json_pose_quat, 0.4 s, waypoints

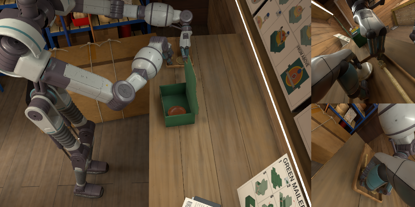R 605 361 27, 32 -1 -95, 5 100 1, 0, tips 21 49 152, 25 65 154, 8 55 85. L 690 404 12, 3 -21 -98, -8 97 -21, 27, tips 24 -25 134, 25 -91 135, 8 -54 92. Base. Camera 693 -1173 1278, -9 68 -73, 100 7 -5
{"right": {"position": [0.605, 0.361, 0.027], "rotation": [0.162, 0.027, 0.986, 0.002], "gripper": 0.000, "thumb": [0.021, 0.049, 0.152], "index": [0.025, 0.065, 0.154], "middle": [0.008, 0.055, 0.085]}, "left": {"position": [0.690, 0.404, 0.012], "rotation": [0.010, -0.041, 0.994, -0.105], "gripper": 0.027, "thumb": [0.024, -0.025, 0.134], "index": [0.025, -0.091, 0.135], "middle": [0.008, -0.054, 0.092]}, "base": [0.000, 0.000, 0.000]}

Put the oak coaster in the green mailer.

{"right": {"position": [0.605, 0.359, 0.015], "rotation": [0.158, 0.026, 0.987, -0.005], "thumb": [0.021, 0.052, 0.152], "index": [0.026, 0.066, 0.154], "middle": [0.009, 0.055, 0.085]}, "left": {"position": [0.692, 0.392, 0.009], "rotation": [0.009, -0.041, 0.993, -0.107], "gripper": 0.028, "thumb": [0.025, -0.025, 0.134], "index": [0.024, -0.091, 0.135], "middle": [0.009, -0.054, 0.092]}}
